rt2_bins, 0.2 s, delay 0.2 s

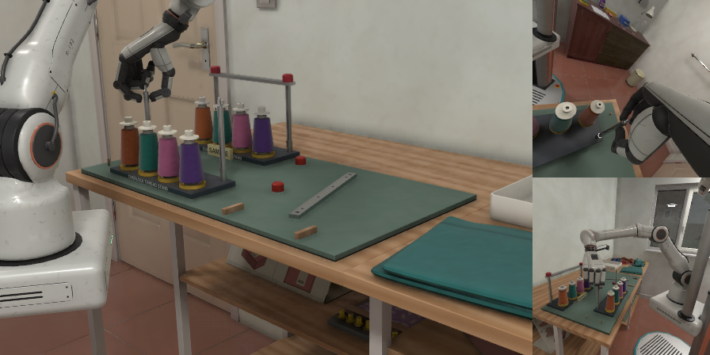R 268 558 169, 1 1 -100, -98 17 0, 4, tips 24 48 155, 26 85 157, 9 62 105, -14 57 94, -30 56 84. Base. Camera 281 -1173 466, 15 95 -28, 99 -17 -3

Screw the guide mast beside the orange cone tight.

0 128 128 128 128 128 129 248 128 128 128 128 128 128 128 128 128 128 128 128 128 128 128 128 128 128
